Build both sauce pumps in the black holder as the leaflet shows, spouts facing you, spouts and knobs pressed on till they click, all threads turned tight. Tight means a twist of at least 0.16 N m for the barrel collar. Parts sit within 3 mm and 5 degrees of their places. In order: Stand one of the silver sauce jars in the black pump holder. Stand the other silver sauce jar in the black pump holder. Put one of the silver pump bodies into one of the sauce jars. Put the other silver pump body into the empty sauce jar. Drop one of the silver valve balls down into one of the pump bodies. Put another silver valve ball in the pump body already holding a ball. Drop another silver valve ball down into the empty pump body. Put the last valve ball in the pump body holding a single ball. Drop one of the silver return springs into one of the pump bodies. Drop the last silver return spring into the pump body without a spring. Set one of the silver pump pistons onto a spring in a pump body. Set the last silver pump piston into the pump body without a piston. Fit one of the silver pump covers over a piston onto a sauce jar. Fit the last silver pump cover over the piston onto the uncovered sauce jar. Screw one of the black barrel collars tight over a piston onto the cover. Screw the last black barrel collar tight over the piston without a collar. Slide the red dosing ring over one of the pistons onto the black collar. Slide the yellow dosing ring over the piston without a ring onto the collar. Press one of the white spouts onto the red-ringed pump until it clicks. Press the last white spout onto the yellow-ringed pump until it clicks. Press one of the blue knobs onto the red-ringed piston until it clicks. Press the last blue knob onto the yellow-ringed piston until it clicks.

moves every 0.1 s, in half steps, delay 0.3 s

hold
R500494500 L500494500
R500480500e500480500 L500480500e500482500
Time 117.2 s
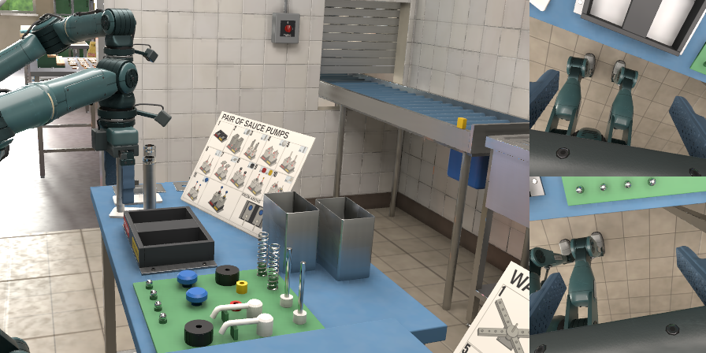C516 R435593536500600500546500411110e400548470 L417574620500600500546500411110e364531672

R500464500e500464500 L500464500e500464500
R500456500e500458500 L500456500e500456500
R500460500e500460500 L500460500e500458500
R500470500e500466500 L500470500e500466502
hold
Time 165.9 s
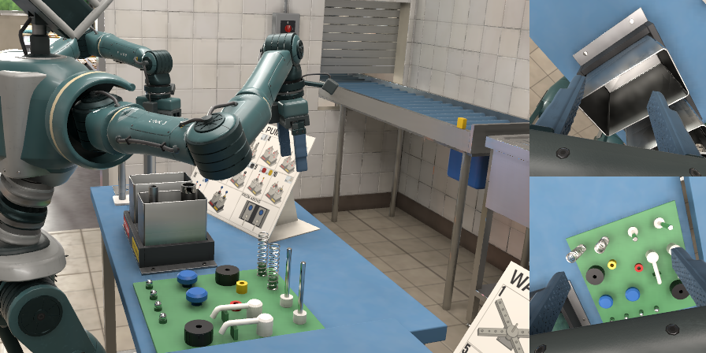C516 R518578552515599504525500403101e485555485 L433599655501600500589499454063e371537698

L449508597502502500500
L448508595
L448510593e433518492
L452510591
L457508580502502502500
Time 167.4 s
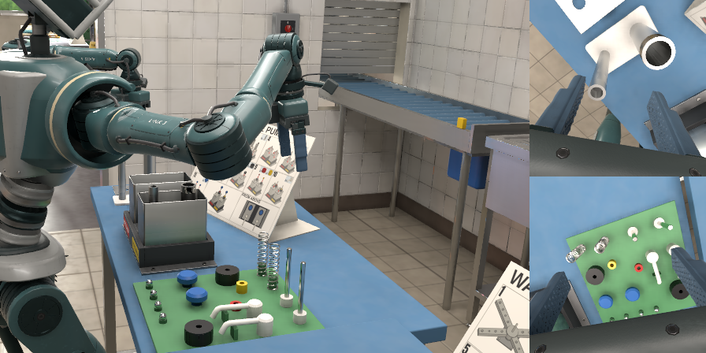C516 R518578552515599504525500403101e485555485 L406604705500600500587500451063e331549699

L541518512500498500500
L541520512500496500500
L537520511
L529524509
L516530505
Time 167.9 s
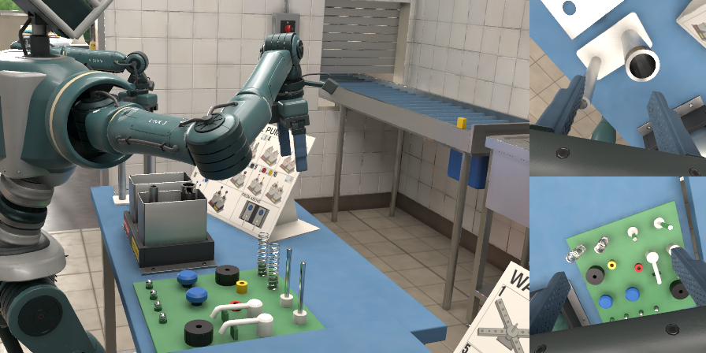C516 R518578552515599504525500403101e485555485 L412606707500600500588500452063e338548701

L504536502
L500534502e506504501
L500526500
L502512500
hold
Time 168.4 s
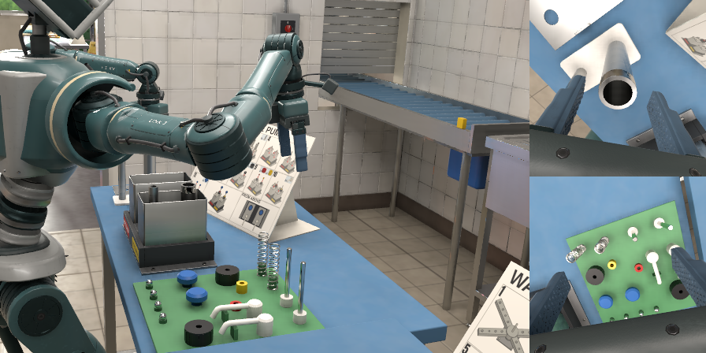C516 R518578552515599504525500403101e485555485 L419614709500600500589500454063e344550702

hold
L500500500500498500462
hold
hold
hold
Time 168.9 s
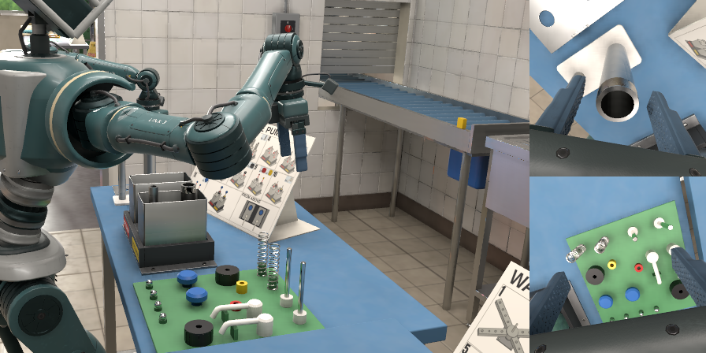C516 R518578552515599504525500403101e485555485 L419618709500600500589500454062e345550702

hold
hold
hold
hold
L500482500
L500462496
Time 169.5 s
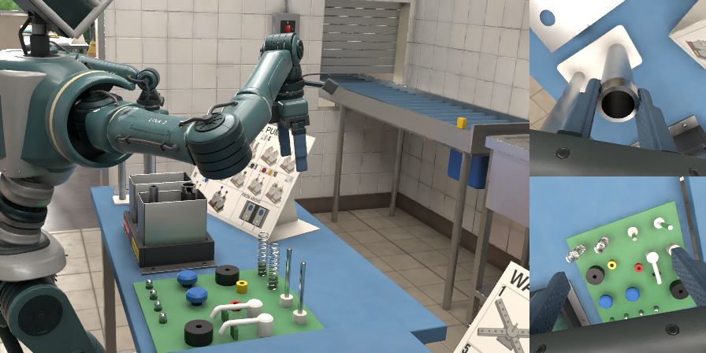C516 R518578552515599504525500403101e485555485 L419618709500600500589500454035e345550702

L503438488
L506422477
L514412461
L519414442e518462494
L524422428500498500500e524460494
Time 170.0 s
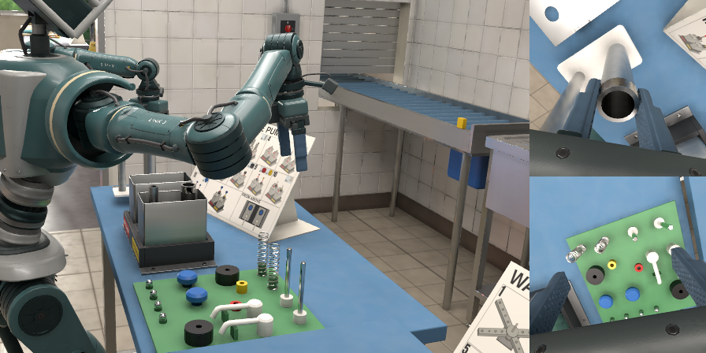C516 R517578552515599504525500403101e485555485 L419608707500600500589500454035e344548702

L527430419e532462493
L528438415e537464493
L530444413e543462490
L532450407498498500500e551458485
L530454405e551460483
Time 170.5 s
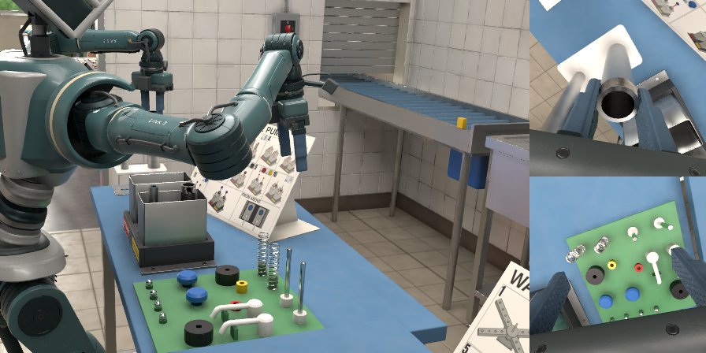C516 R518578552515599504525500403101e485555485 L425587689500600500589500455035e350539700

L531458403e556460479
L531464403500498500500e562460474
L533472399e565460468
L533478399e567464464
L531490403498498500500e567470462
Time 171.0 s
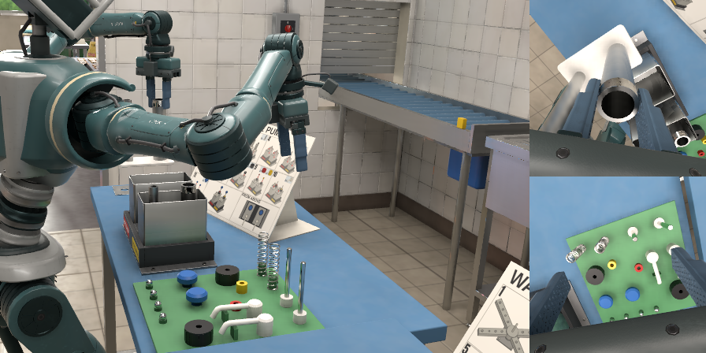C516 R517578552515599504525500403101e485555485 L433575664500600500590500457035e363528696

L528502413e561478462
L520516438
L511524467
L503518488
hold
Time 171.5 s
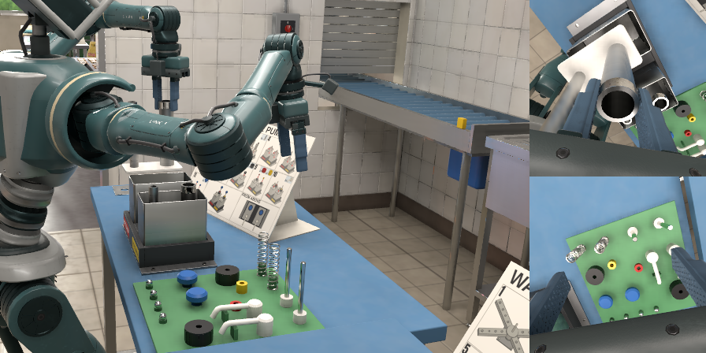C516 R518579552515599504525500403101e485555485 L441573638500600500591500459035e381519686

hold
hold
L504496504504500502500
L507494505510500499500
L509492505514502499500
L511492505516502499500
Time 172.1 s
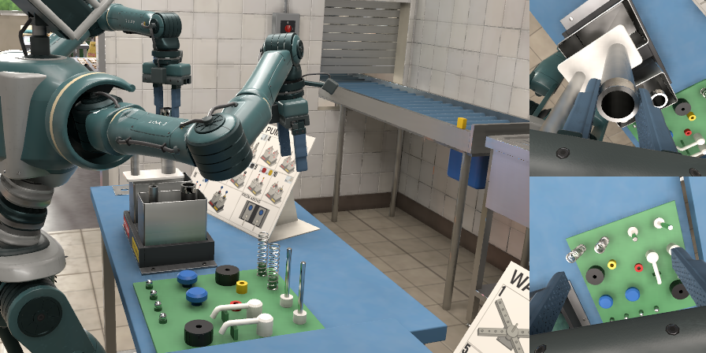C516 R518578552515599504525500403101e485555485 L442576636500600500591500458035e385519685

L509494505514502499500
L507496505512500499500
L504506502
L502514500502500500500
L496512498
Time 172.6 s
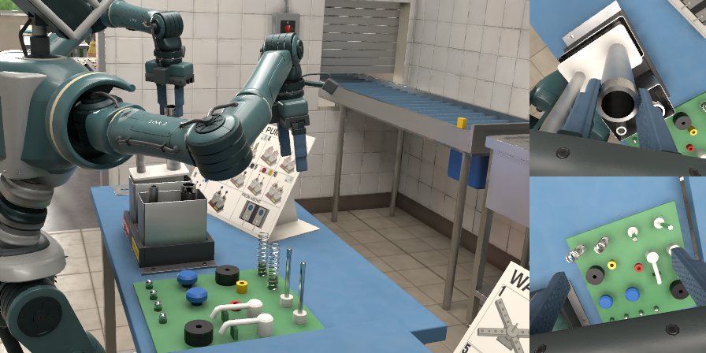C516 R518578552515599504525500403101e485555485 L445574637502599512590503457035e388516681

L492504497
L491500495
L496500496496500502500
L499504508488500505500
L502510520482500506500
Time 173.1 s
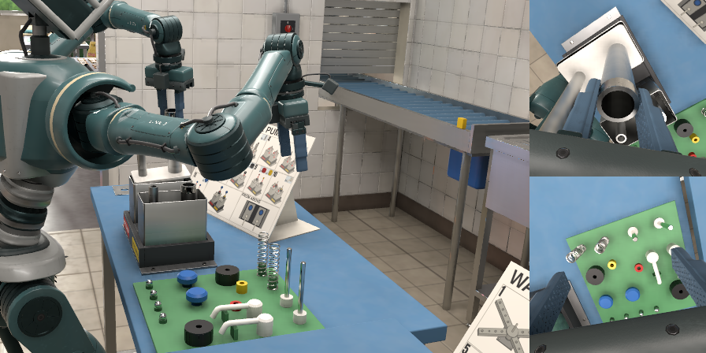C516 R518578552515599504525500403101e485555485 L445577637503599515590504457035e389516681

L502514526480500504500
L504514524482500504500
L506512518490500503500
L505508510496500502500e498504504
L502504504
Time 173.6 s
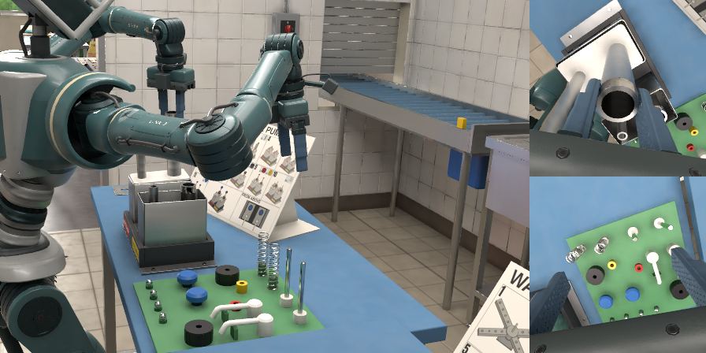C516 R518578552515599504525500403101e485555485 L445579641501600505590501457035e386521686

hold
hold
hold
L498512498
L498528496
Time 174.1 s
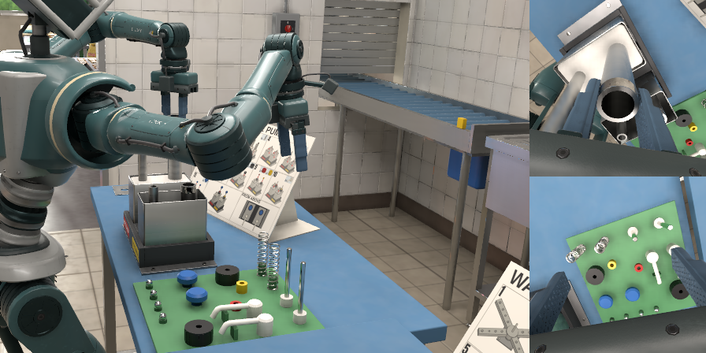C516 R518578552515599504525500403101e485555485 L446582643500600499590500457035e385524688

L498548496
L498562498
L500572500
L500576500e515530507
L500576500e516526503
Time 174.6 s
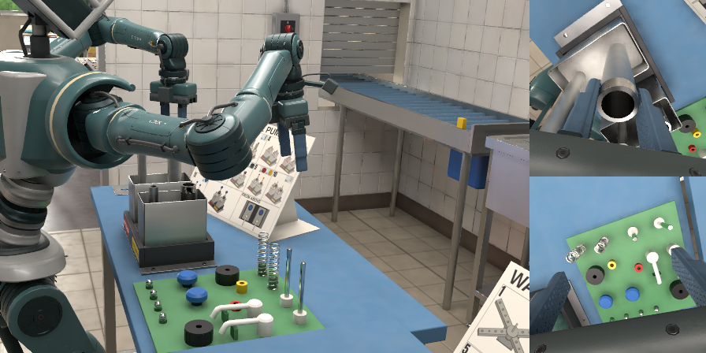C516 R518578552515599504525500403101e485555485 L445590642500600500590500457035e386526689

L498570500
L498554500
L500538500
L500518498
hold
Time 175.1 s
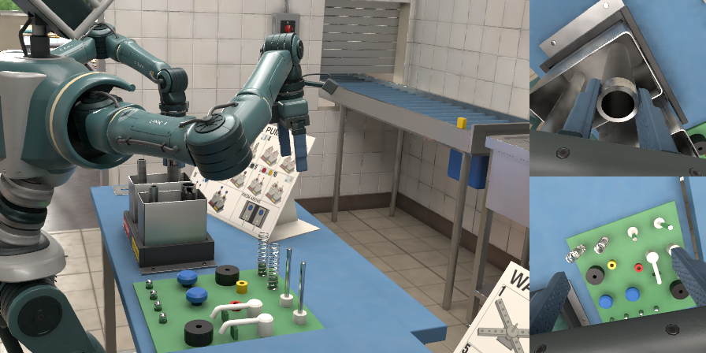C516 R518578552515599504525500403101e485555485 L445610643500600500590500457035e390535690

hold
hold
L500504500
L502508500
L502506500
hold
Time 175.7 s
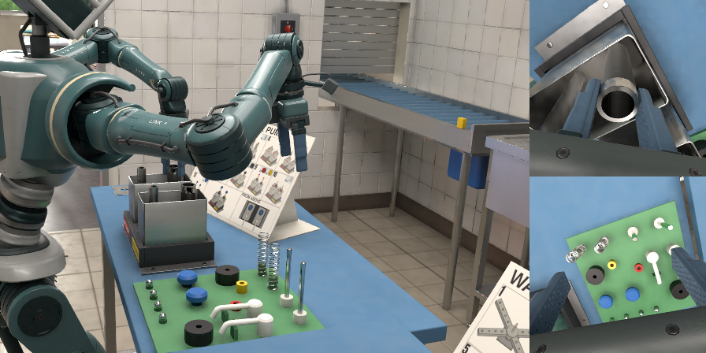C516 R518578552515599504525500403101e485555485 L445614642500600500590500457035e391537690

L498502500
hold
L500498500500500500500
hold
hold
hold
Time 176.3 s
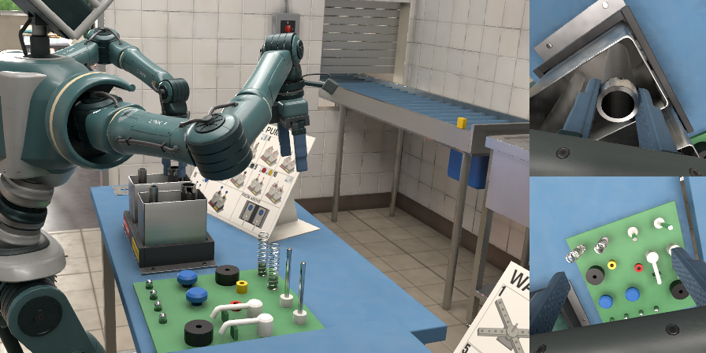C516 R518578552515599504525500403101e485555485 L446615642499600500590501457035e392538690

L500500500500500500518
hold
hold
hold
hold
L500486500500500498500
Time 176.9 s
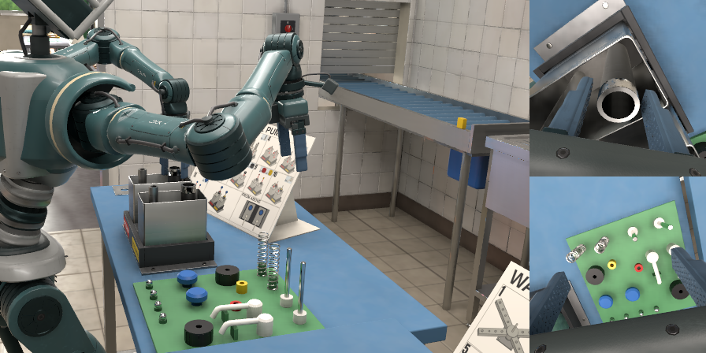C516 R518578552515599504525500403101e485555485 L446615642499600500590501457052e392538690

L498468500
L498450500
L498436502
L484434520
L466438541502500500500
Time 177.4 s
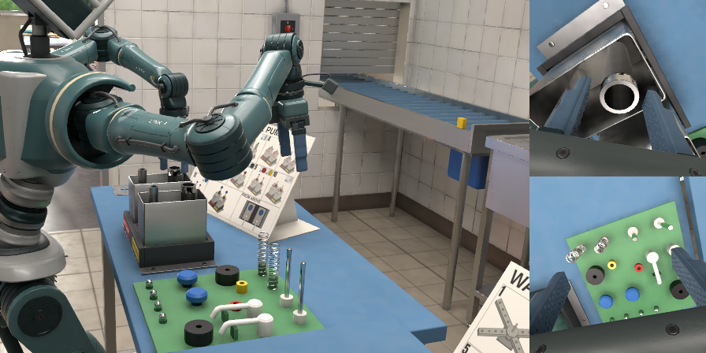C516 R518578552515599504525500403101e485555485 L445610642500600500590500457053e391536690

L449448559504500498500e420480523
L440460570504500498500e408488524
L437468576506500499500e402500525
L435470578506500499500e401506519
L435474578506500499500
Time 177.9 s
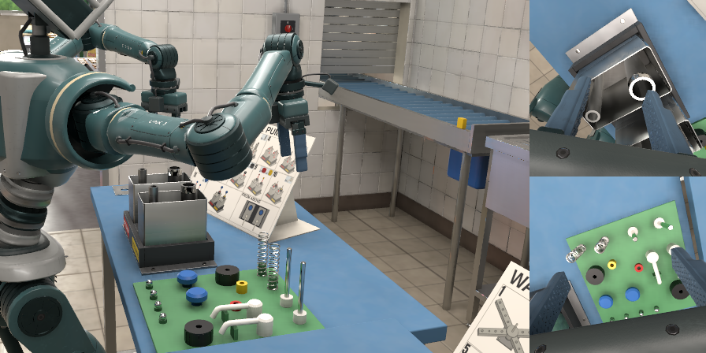C516 R518579552515599504525500403101e485555485 L437594652502600502590499457053e378530694

L433476578506500499500
L433478580506500499500
L433480580506500497500
L433482580506500497500
L431482581506500499500e418530485
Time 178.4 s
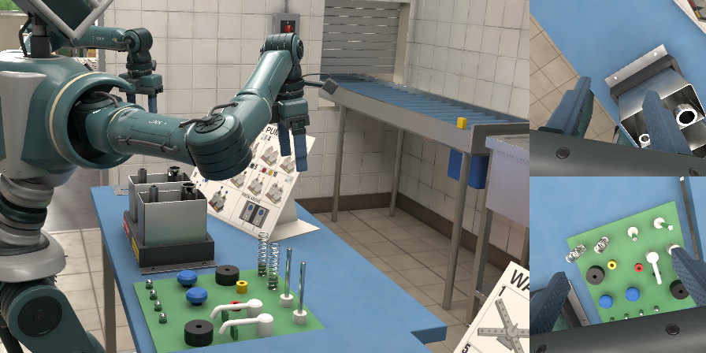C516 R518578552515599504525501403101e485555485 L419587673503600506590500457053e350533699

L431484581506500499500
L433484578506498499500
L435484578506498499500
L438486574506500499500
L451490559
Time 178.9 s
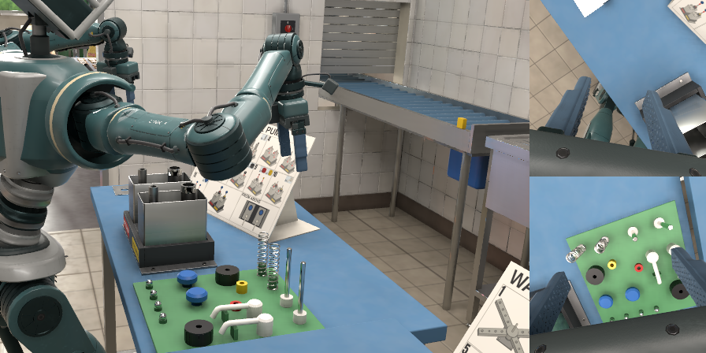C516 R518578552515599504525501403101e485555485 L401582695506599510590499456053e326543696

L466492541
L482496524
L495498509502500500500
hold
hold
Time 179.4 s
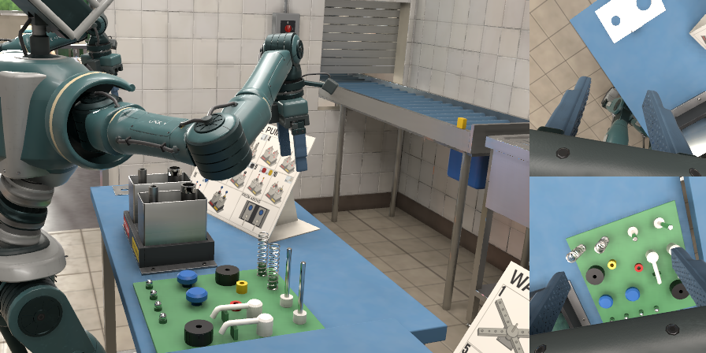C516 R517578552515599504525500403101e485555485 L388579710507599513590500456053e315551692

hold
B499502495
B498508485
B497515473
B495521462
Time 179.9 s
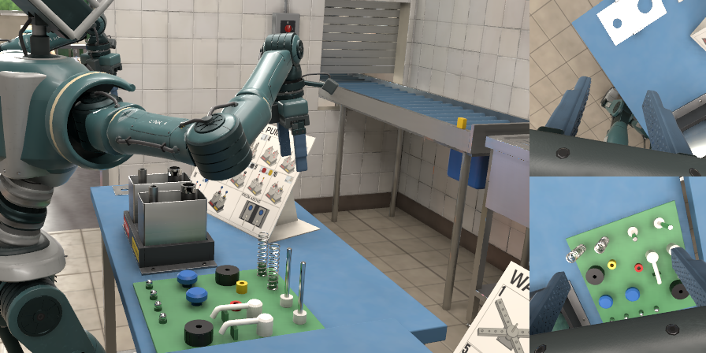C516 R517578552515599504524500403101e485555485 L388579711507599514590500456053e314552691

B494526452
B493530444
B493532438
B493534435
B493535435
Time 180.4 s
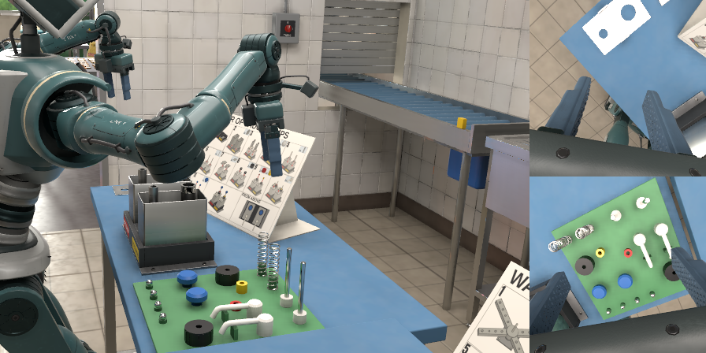C516 R505578540515599502511500401101e467555479 L398578715509599513583500444053e321552704

B493534437
B493531441
B494528447
B495523456
B496517466
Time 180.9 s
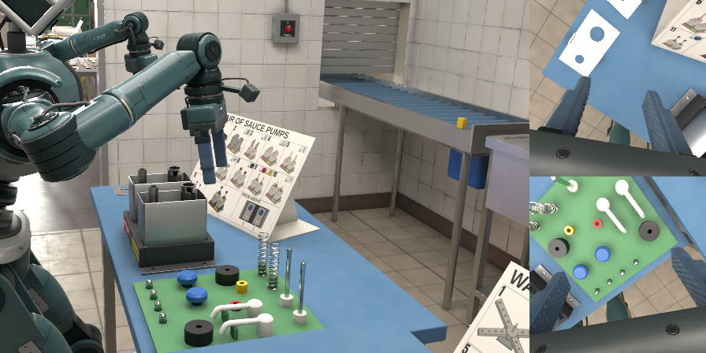C516 R479578524516599498487500401101e428555474 L417579720511599510567500426053e341552727

B497511478
B498505490
hold
hold
L500500500
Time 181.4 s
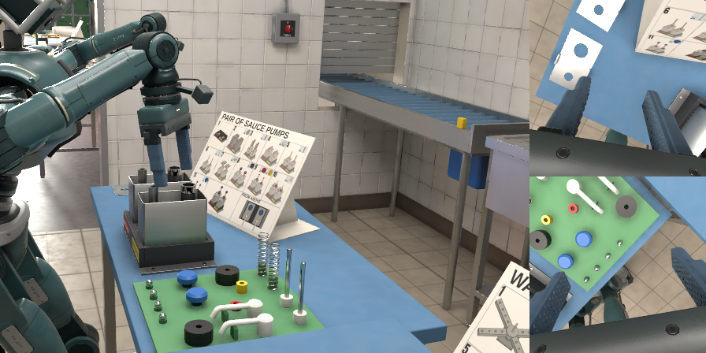C516 R463578518515599496474500404101e403555476 L429579720513599508557500418053e356552739

hold
hold
hold
R495516511500500502460
R490534523500502502460
R485554535500502504460
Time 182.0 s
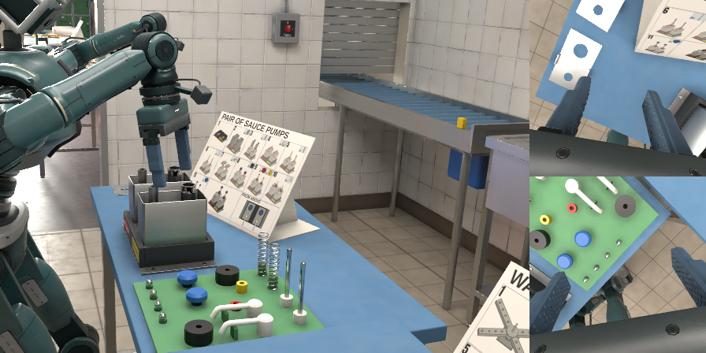C516 R463578518515599496474500404101e402555476 L429579720513599508557500418053e356552739

R480570546503502506460
R477580552503504506460
R475584555503504506460
R475584556503502506468
R475584558501502506500
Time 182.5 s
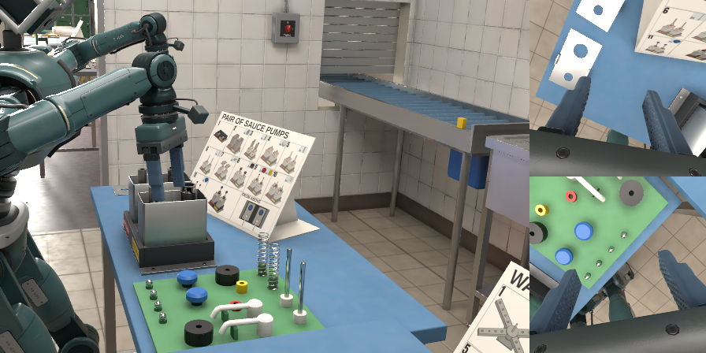C516 R460590525512599497472500404073e402556476 L429579720513599508557500418053e356552739

R475584556501504506500
R475584556503504506500
R477582554502502504500
R477584556502502504500e546520524
R477580554503504506500e549520530
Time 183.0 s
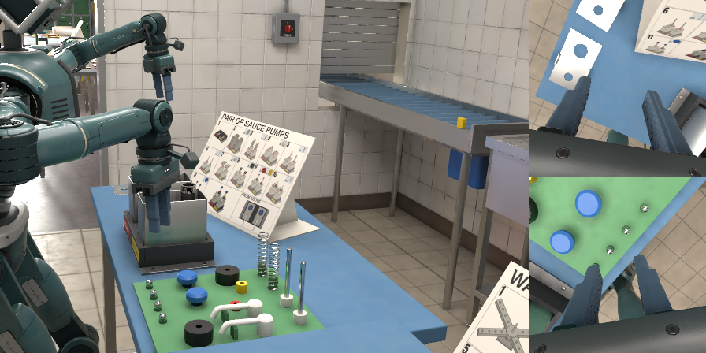C516 R453613541506600497469499405032e409560478 L429579720513599508557500418053e356552740

R478572548503504506500
R481558538
R488538525502500502500
R495518512
hold
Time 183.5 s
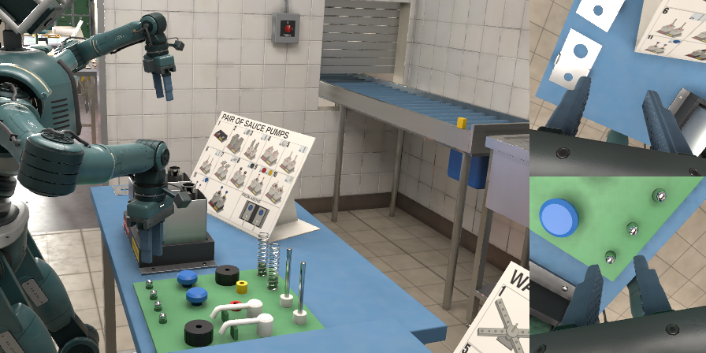C516 R446635556501600499466500406032e422566486 L429578720513599508557500418053e356552740

hold
hold
hold
R500514500
R500528500
R500532500
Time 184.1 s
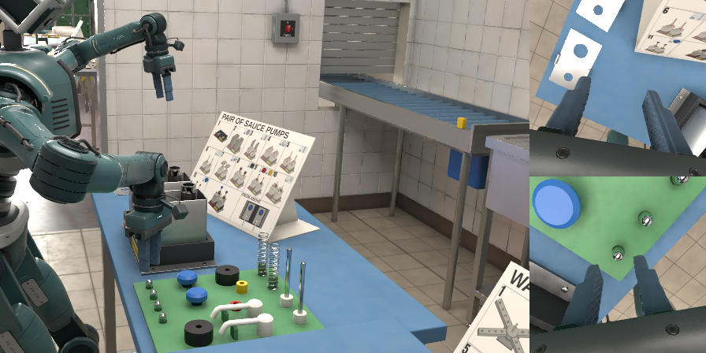C516 R445640559500600500466500406032e425569488 L429579720513599508557500418053e356552739

R498530500
R498530500
R500526500
R500514500
R500504500
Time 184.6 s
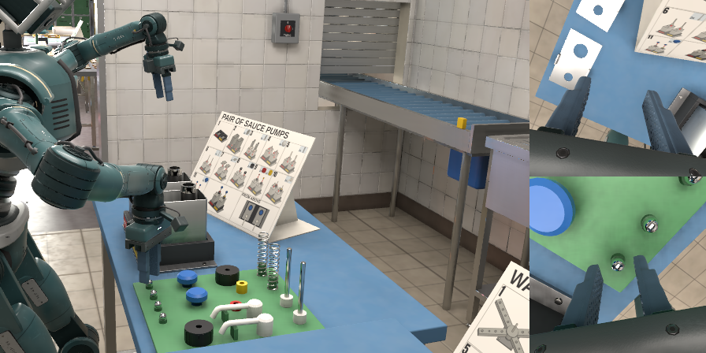C516 R444648559500600500466500406032e425571489 L429579720513599508557500418053e356552739

hold
R500500500500500500474
hold
hold
hold
hold
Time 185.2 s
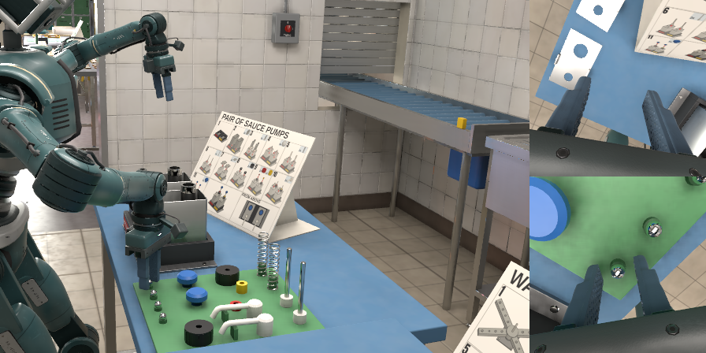C516 R444650559500600500466500406028e426573489 L429579720513599508557500418053e356552739

hold
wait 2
R500484500
R500466500
R500450500
R500436500
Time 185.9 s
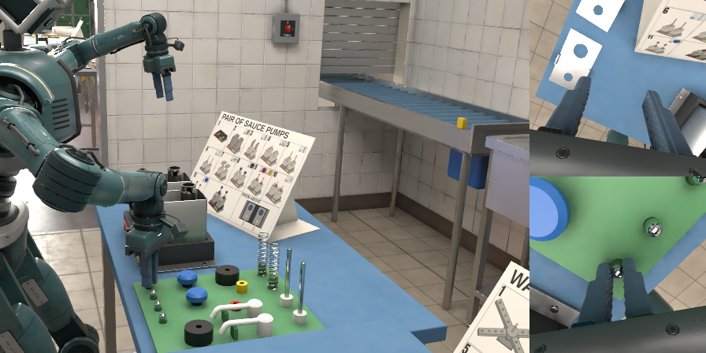C516 R444650559500600500466500406012e426573489 L429579720513599508557500418053e356552739

R502418504
R503406508e504464498
R508406523e524464516
R516412543500498502500
R522428564500496502500
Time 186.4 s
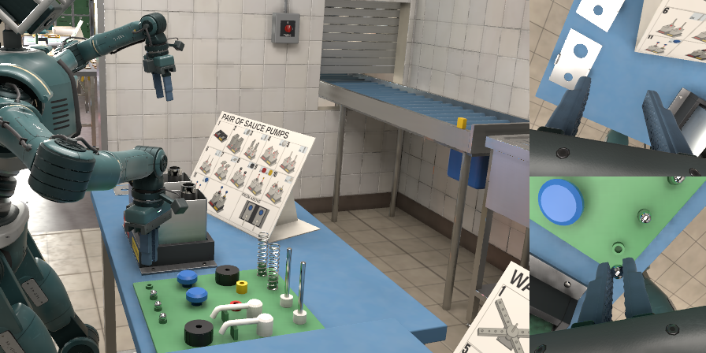C516 R445635559500600500466501406012e424567487 L429579720513599508557500418053e356552739

R523440578500496500500
R518454589500494500500
R514464593500494500500
R509472598500494500500
R503478598500494500500e549478594
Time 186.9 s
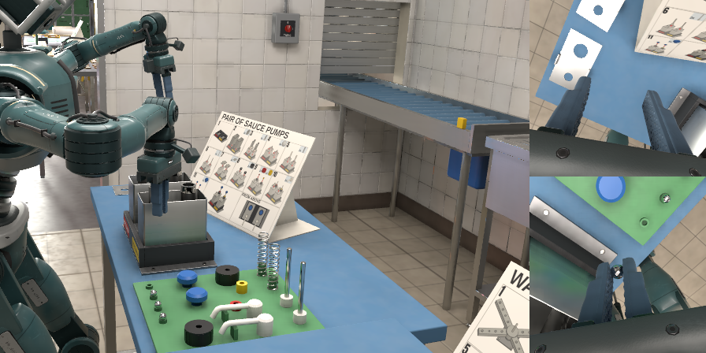C516 R449613572500600500468500405012e436560498 L429579720513599509557500418053e356552740

R499484600502494498500e541484595
R495488601502494498500e533492595
R491492603502494500500e526490604
R489494603500494500500
R487496602500494500500
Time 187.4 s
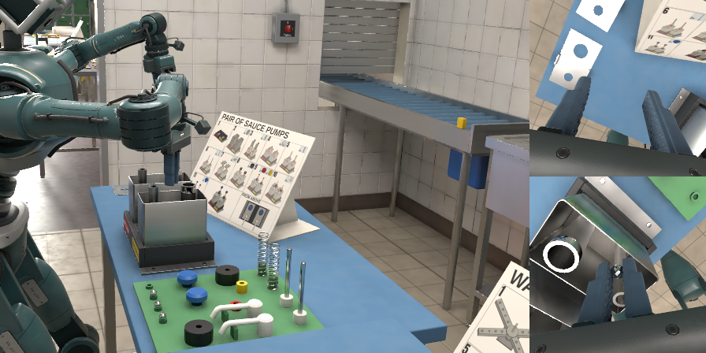C516 R451605599500600499474499403012e451555524 L429578720513599509557500418053e356551739

R487498598502494500500
R489500595502494500500
R490502589502494500500
R494502567
R498502544502498498500
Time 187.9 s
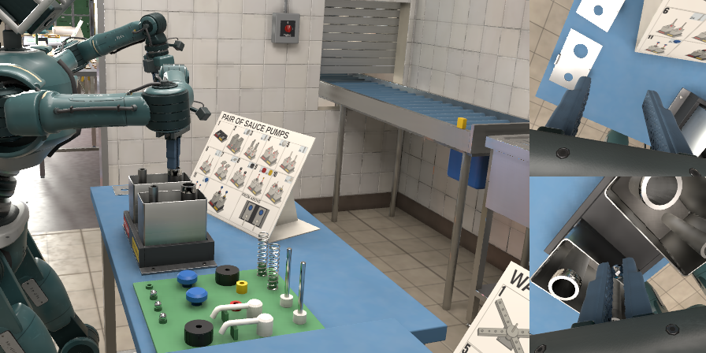C516 R448604627500600499479499402012e456553552 L429579720513599509557500418053e356552740

R500500522
hold
hold
hold
R502512498
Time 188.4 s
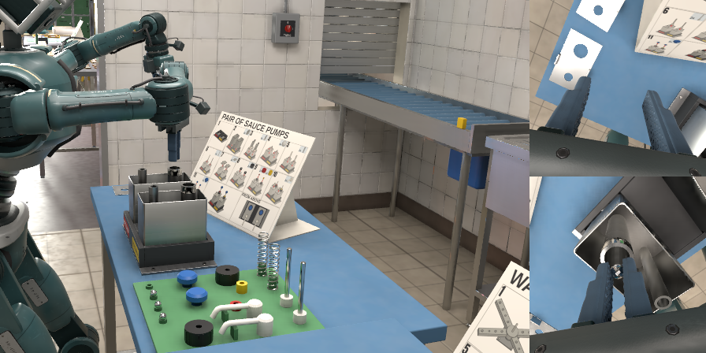C516 R446604643500600500482500402012e453553568 L429579720513599509557500418053e356552740

R502522498
R502524498
R502518500
R500510500
R500504500498498500514
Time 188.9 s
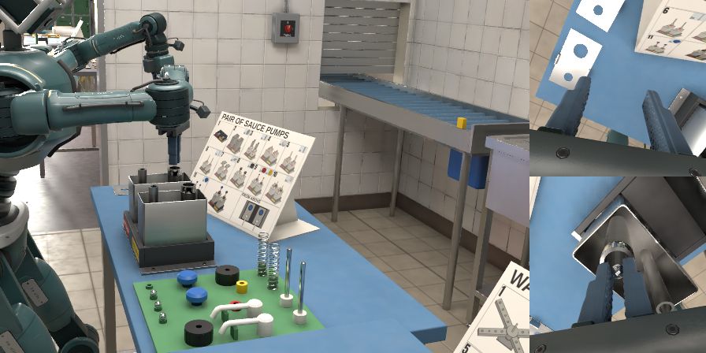C516 R446607643500600500482500402012e454554568 L429579720513599508557500418053e356552739

hold
R500500500500500500500
hold
R500496500
R500480500
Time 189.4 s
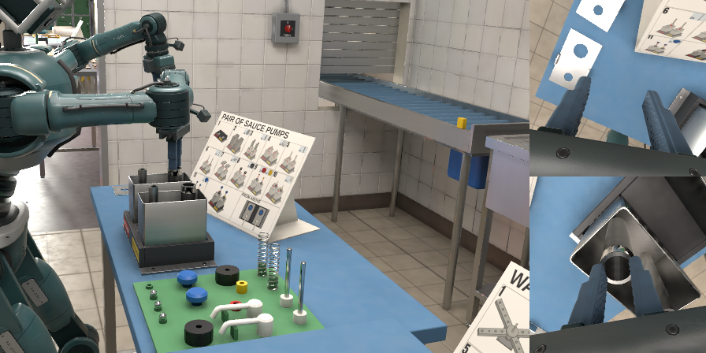C516 R446609643500600500483500401026e454556568 L429579720513599508557500418053e356552739

R500462498
R501452484500502500500
R501450464500502500506
R502464434500504500500
R502484409500504502500
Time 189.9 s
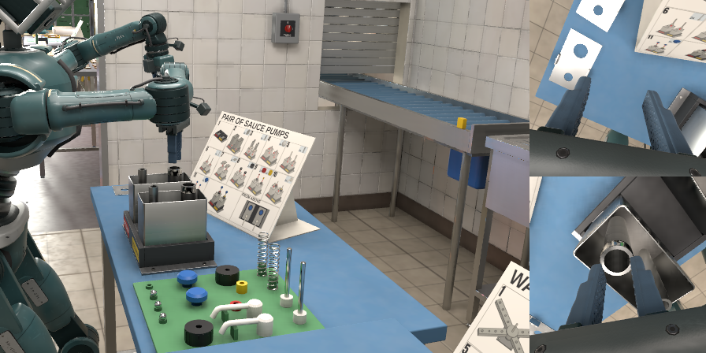C516 R446604642500600500483500401026e453553568 L429579720513599508557500418053e356552739

R503502397500506502500
R503514395500506500500
R501522398498506500500
R501526398
R503530397498504502500
